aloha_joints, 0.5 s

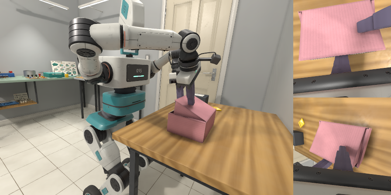R joints 118 37 -107 88 -47 70 44, 496 -71 943, 0 50 -86, 0 -86 -50, 0. L joints 128 8 -111 96 -63 72 79, 431 -12 896, 17 0 -99, 0 -100 0, 0. Torso joints 211. Base. Camera 663 -648 1090, -55 80 -24, 81 58 5
[2.232, 0.146, -1.939, 1.684, -1.099, 1.257, 1.376, 0.00, 2.060, 0.642, -1.867, 1.533, -0.816, 1.214, 0.771, 0.00, 0.211, 0.000, 0.000, 0.000]

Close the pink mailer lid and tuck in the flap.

[2.373, 0.280, -1.851, 1.803, -1.014, 1.361, 1.410, 0.00, 2.028, 0.667, -1.885, 1.593, -0.850, 1.160, 0.779, 0.00, 0.211, 0.000, 0.000, 0.000]
